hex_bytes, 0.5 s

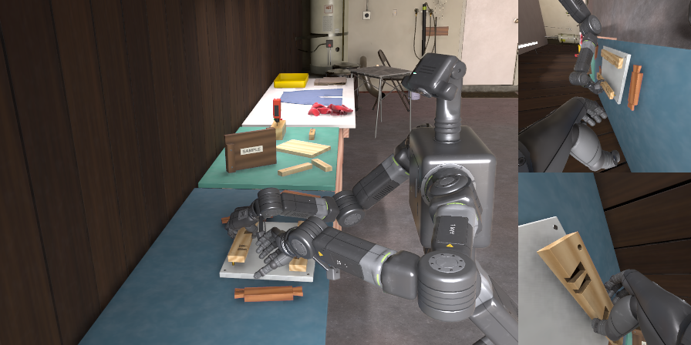R -79 780 1572, 9 81 59, -99 0 15, 45, tips 15 16 124, 21 77 126, 4 77 125, -12 69 122, -27 72 109. L -15 649 1138, -72 67 19, -25 0 -97, 62, tips 15 -8 124, 21 -85 125, 4 -86 126, -12 -85 122, -28 -87 109. Base. Camera 842, -1 34 94, 100 4 0

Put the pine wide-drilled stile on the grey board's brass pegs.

81580483A82083680CAEA7F17FB8008008008008008008008008008008008008008008008008008008005A6800800800800800800800800800800800800800800800800800800
